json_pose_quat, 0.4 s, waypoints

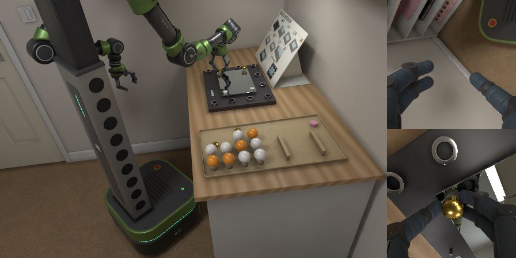R 558 -101 867, -1 0 -100, 47 -88 0, 20, tips 0 -20 146, 12 17 147, -12 18 147. L 164 220 842, 39 0 -92, -92 0 -39, 46, tips 0 32 145, 12 -31 147, -12 -30 147. Base. Camera -439 -1171 1594, 46 65 -61, 75 -65 -12
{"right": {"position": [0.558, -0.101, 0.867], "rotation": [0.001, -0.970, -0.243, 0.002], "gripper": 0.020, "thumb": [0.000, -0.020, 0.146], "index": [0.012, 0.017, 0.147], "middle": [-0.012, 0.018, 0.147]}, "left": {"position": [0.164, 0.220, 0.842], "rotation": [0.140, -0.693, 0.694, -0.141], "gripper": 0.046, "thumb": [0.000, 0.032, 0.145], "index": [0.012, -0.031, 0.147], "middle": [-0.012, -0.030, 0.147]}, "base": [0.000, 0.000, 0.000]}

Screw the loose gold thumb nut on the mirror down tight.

{"right": {"rotation": [0.003, -0.998, 0.067, 0.000], "gripper": 0.001, "thumb": [0.000, 0.009, 0.131], "index": [0.012, -0.005, 0.137], "middle": [-0.012, -0.005, 0.137]}, "left": {"position": [0.165, 0.220, 0.842], "thumb": [0.000, 0.033, 0.146], "middle": [-0.012, -0.031, 0.146]}}
